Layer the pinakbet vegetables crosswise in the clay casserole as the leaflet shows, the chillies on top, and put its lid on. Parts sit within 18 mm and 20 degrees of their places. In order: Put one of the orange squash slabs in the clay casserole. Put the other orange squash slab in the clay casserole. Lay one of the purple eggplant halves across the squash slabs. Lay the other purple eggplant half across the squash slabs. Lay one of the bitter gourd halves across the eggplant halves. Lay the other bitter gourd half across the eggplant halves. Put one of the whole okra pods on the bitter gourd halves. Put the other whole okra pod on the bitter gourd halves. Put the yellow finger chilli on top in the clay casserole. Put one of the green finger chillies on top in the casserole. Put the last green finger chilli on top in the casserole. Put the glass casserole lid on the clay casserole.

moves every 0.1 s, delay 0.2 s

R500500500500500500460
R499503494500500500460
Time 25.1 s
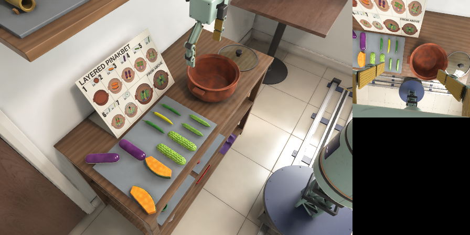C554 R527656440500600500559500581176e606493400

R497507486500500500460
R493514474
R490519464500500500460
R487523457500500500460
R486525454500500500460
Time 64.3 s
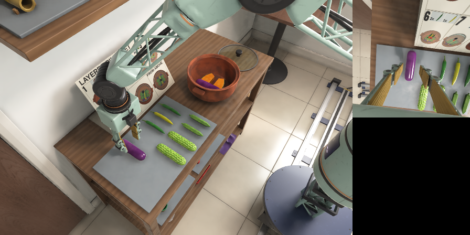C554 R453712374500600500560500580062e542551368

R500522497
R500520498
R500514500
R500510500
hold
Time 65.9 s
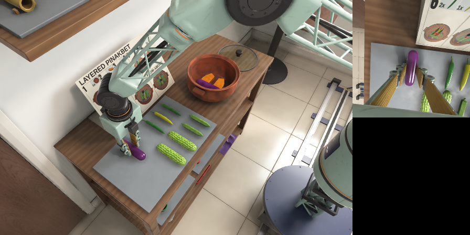C554 R453722373500600500560500580035e539557368

hold
R501489501
R503477503
R510463510
R517458518
R526459527
R532463532
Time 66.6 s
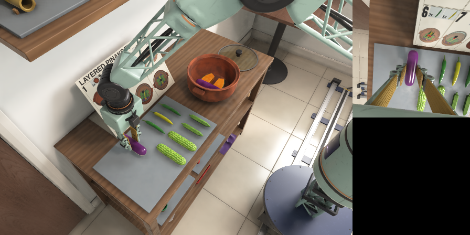C554 R456712375499600500560500580035e543550369

R536472537
R538477539
R539482541500499498500
R540486541
R541489542
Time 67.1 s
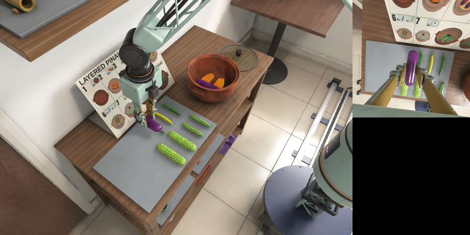C554 R475695395498600500559502580035e559528381

R541492543
R542494543
R542495543501499498500
R541497543
R541498543
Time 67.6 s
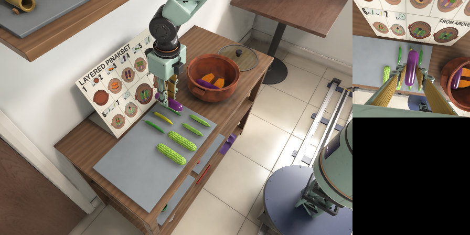C554 R494691414498600499559502581035e569519392

R542499543
R542499542
R542500543501499498500
R541500543
R541500543
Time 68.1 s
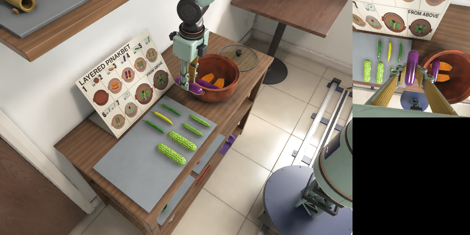C554 R517691438498600499558502582035e583512408

R541501543
R542503543
R541502541
R537502538
R531502532
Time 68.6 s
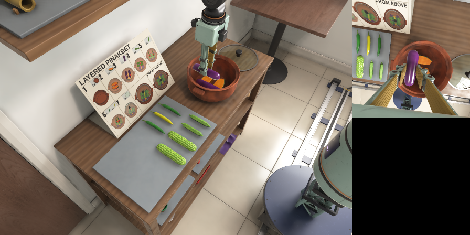C554 R536691458499600499558502582035e592510419

R522502523
R514501515
R507500507
hold
hold
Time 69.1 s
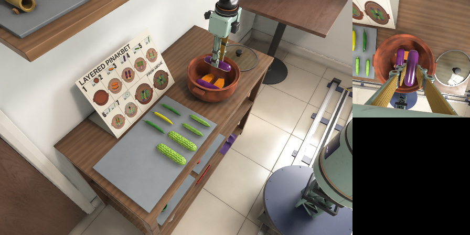C554 R549692471499600500558501582035e600509429

hold
hold
R499508501
R499517501500499500500
R499530501
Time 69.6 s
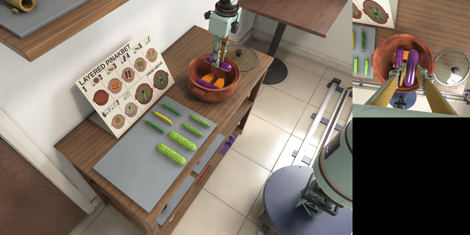C554 R549692471500600500558500582035e599510429

R499536500
R499537500
R500534500
R500528500
R500523500
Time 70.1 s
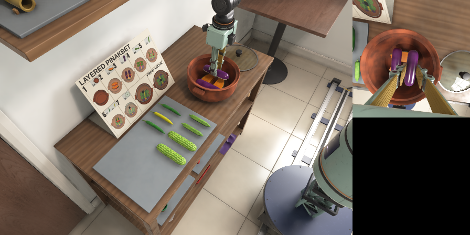C554 R548709471501600500557500582035e591521436

R500514500
R500508500500500501510
R500504500500500500507
R500503500500500500500
hold
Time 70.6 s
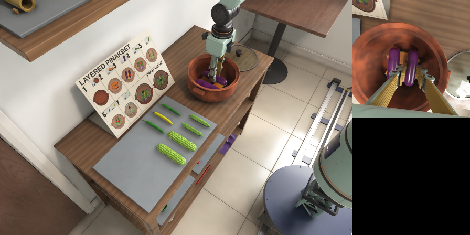C554 R548717471500600500557500582045e588526439

hold
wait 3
R500490499
R499479496
R495466488
R489461479
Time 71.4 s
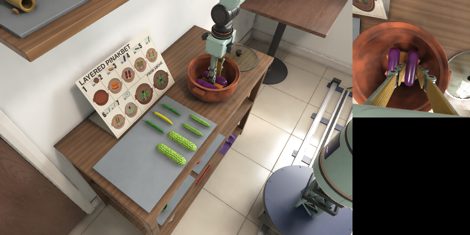C554 R548715471500600500557500582043e589523437

R485460470
R482463463500500499515
R479469459
R478474455
R477480453498501500500
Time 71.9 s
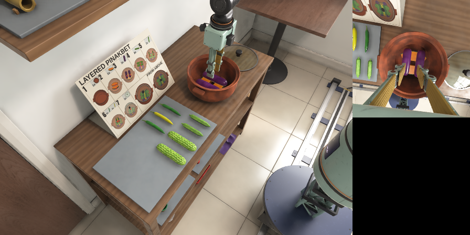C554 R543697460500600501557499582043e593512424

R476485451
R476492450
R475499449
R476505450498501500500
R476510451
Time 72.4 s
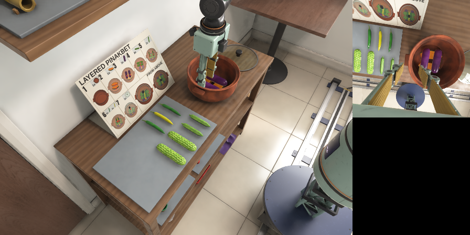C554 R530687433500600501558499581058e589505402

R476516451
R476520452
R477523453499501501500
R477525454
R478527455
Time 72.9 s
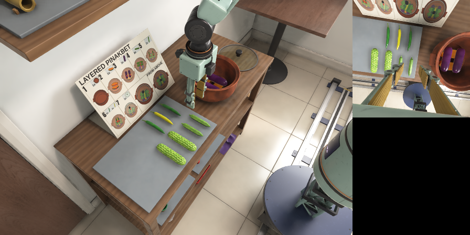C554 R518694408501600501559499581058e577511388

R479529458
R483528464
R486525471
R492520482
R496514491
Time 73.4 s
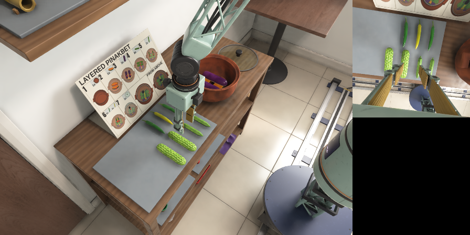C554 R507708387501600502559498580058e564522376

R498508498
hold
hold
hold
R500508499
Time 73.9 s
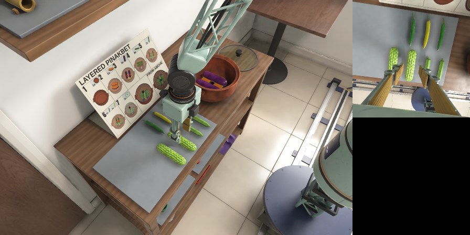C554 R506712384500600501559500580058e562524376

R500516497
R500522497
R501520498
R500514500
R500509500500500500467
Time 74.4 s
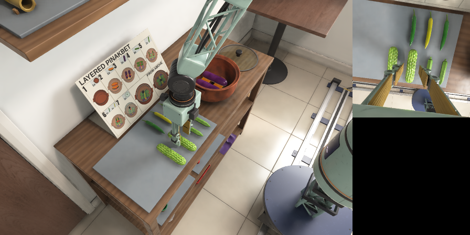C554 R506718383500600500559500580058e558528376

R500505500
hold
hold
hold
hold
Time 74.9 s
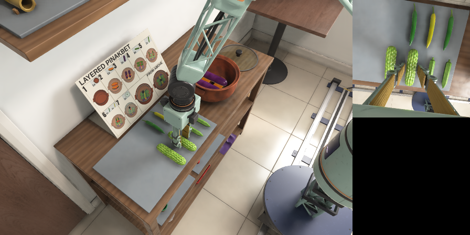C554 R506723383500600500559500580040e556531376

hold
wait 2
R500490501
R501479503500501500500
R504464509499504500500
R506457516499508500500
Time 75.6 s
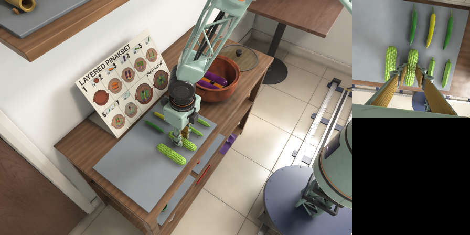C554 R506720383500600500559500580033e558528376

R510455526499515499500
R513459534500522499500
R515468542500527499500
R517474547500530499500
R518482550501531499500
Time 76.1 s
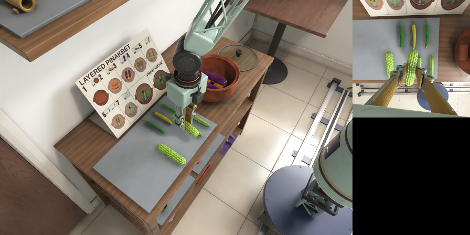C554 R510701393499600499575501567033e571516382

R520487551501531498500
R520491552501531498500
R520494553501531499500
R520496553501531499500
R521498553502530499500
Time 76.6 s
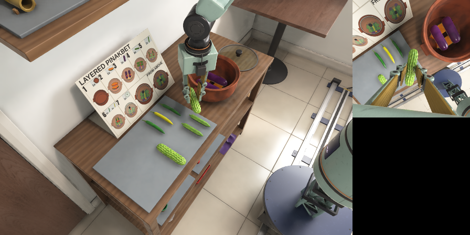C554 R520691421499600498599501513033e583509400

R520500554502530499500
R520501553502530499500
R520501553502527499500
R519502551501522499500
R517503546501515499500
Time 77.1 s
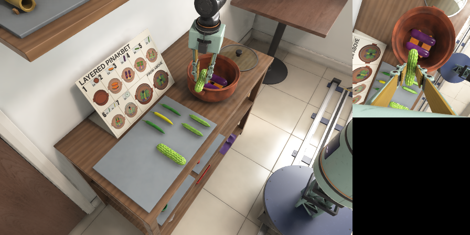C554 R529691445499600499593500464033e589510413

R514503538502508499500
R510502526
R506502516502501500500
R502501507
hold
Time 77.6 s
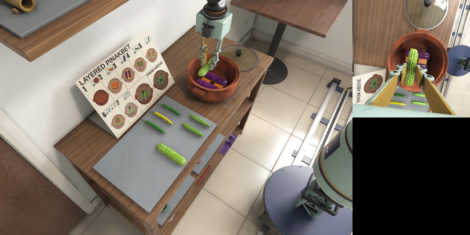C554 R538692466500600498582499443033e594512426

hold
R500500500
hold
hold
R500509500
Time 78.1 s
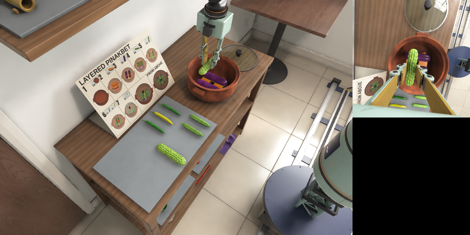C554 R538692468500600500582500443033e594512426

R501519500
R500531500500499500500
R501536500
R500534500
R501528500
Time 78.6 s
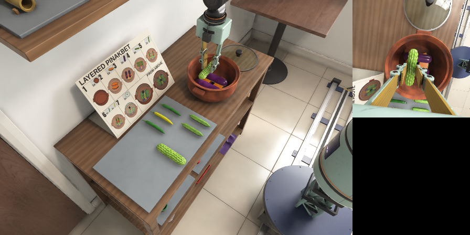C554 R538703468500600499582499443033e589519431

R501517499
R500511500501500500510
R500504500501500500507
R499502500
R500501500
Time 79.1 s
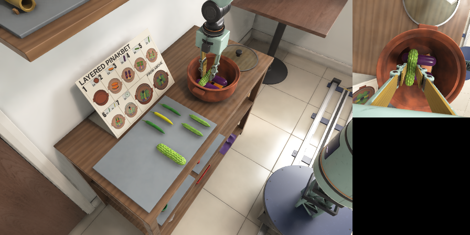C554 R538712468500600500582500443033e585524433

hold
hold
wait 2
R500490497
R499479493
R498468480500498500500
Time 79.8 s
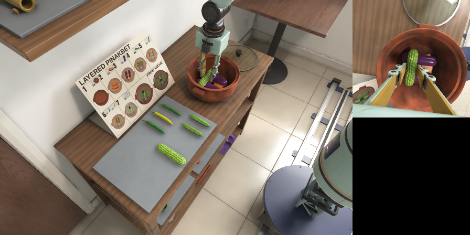C554 R538712468500600500582500443041e585525433

R497465467499495500517
R496467455499489499500
R496472451500483499500
R492481447499477499500
R489486445499474499500
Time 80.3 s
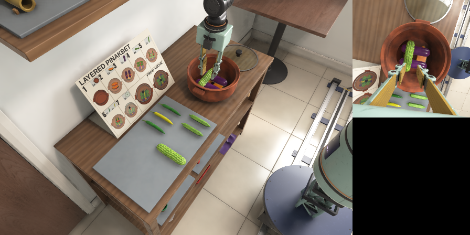C554 R537697456499600500586501450045e590513421

R483493445498472499500
R479499444498471499500
R476504446498471500500
R474507447498471500500
R473510449498471500500
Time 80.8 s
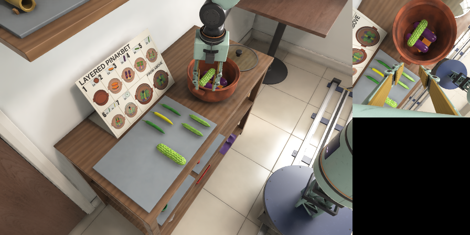C554 R531691428500600501600500493058e588506402

R471512450498471500500
R470514451498471500500
R469515452498471501500
R469517453498472501500
R468518452498473501500
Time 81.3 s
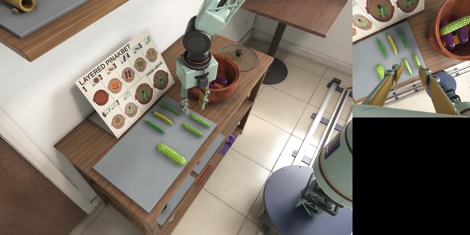C554 R515696400501600501588498548058e574513383

R468519452498477501500
R469521454498482501500
R474521460499489502500
R478521468499494502500
R486518479
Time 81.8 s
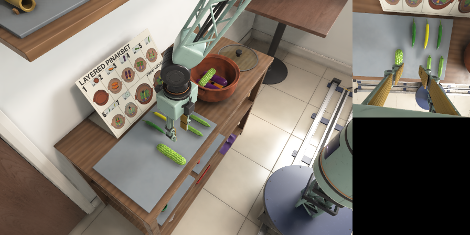C554 R501705378502600501563498577058e564521371

R493513489
R497507496
hold
hold
hold
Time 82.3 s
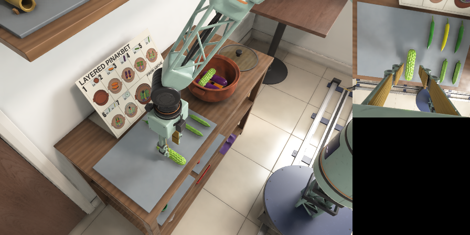C554 R494712368501600501559499581058e557528365

R500508498
R500516497
R500522497500501500500
R500521498
R499515499
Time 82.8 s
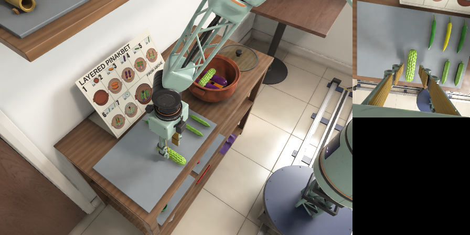C554 R494715367500600500559500581058e556530365

R500510500500500500467
hold
R500502500
hold
hold
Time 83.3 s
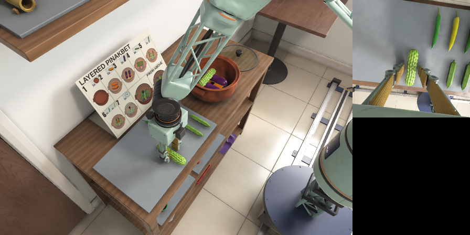C554 R494722367501600500560499580047e552535365

hold
hold
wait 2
R500490501
R502478503
R506463510500503500500
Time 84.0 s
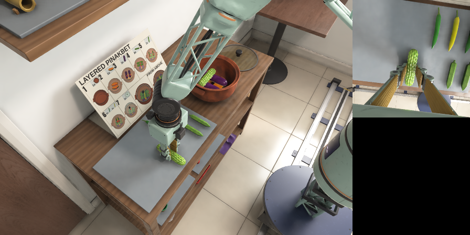C554 R494722367500600500560500580033e552535365

R511457518499507500500
R517456528499513499500
R521461536500518499500
R525470541500523498500
R527476545500526498500
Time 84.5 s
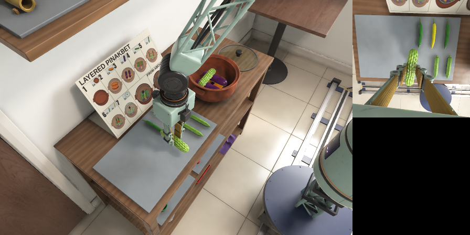C554 R500701378499600500572501569033e566518371

R529482548500527498500
R530486549501527498500
R530490550501528498500
R530493550501528498500
R530496551501528499500
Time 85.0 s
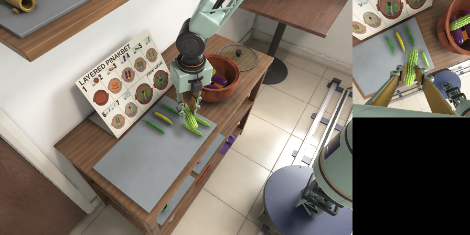C554 R513692399499600499594501533033e577510383

R530497551502527499500
R531499551502527499500
R531500550501528498500
R531501550501528498500
R530501550501527498500
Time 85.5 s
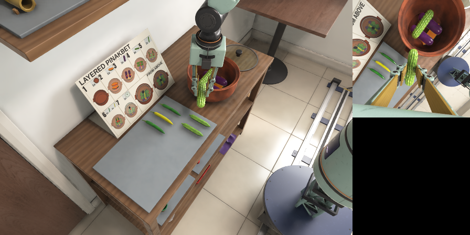C554 R529691424499600499599501485033e587506399

R530502551502523499500
R530502550502519499500
R528503545502513499500
R523503538502507498500
R516502527502503498500
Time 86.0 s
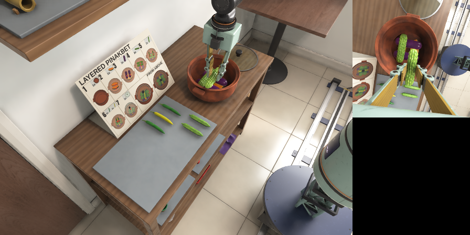C554 R545691452499600498583500445033e597506418

R510502517
R505501508
hold
hold
hold
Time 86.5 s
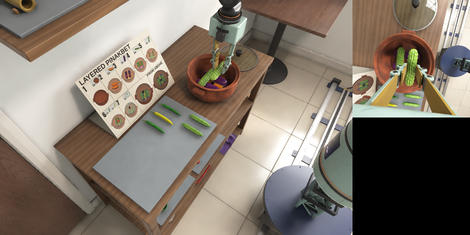C554 R550692460500600499582500443033e599507423

R500510500
R501520500
R500531501500499501500
R501534500
R500533500
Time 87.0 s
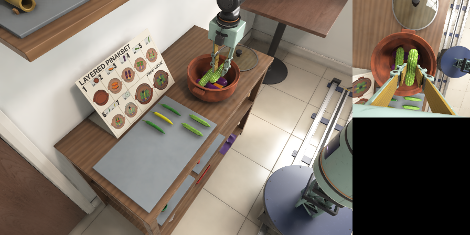C554 R550699460501600500582499443033e595511426

R500528500
R500517500
R500510500500500500510
R500505500500500500507
hold
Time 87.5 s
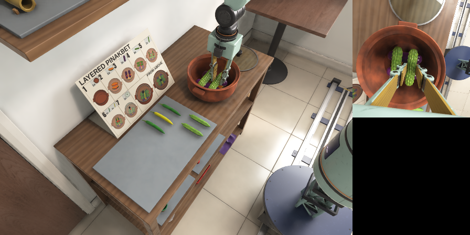C554 R550711460500600500583500443033e589519431

hold
hold
hold
R500490499
R498478496500499500500
R494465486500495500500
